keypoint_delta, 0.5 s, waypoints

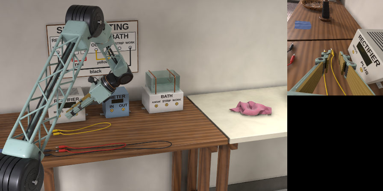R -366 846 1987, -78 63 3, 1 -3 100, 26. Base. Camera 948, 0 35 93, 100 0 0

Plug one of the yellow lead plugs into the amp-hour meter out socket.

R470533546538513438506515432 B500500500
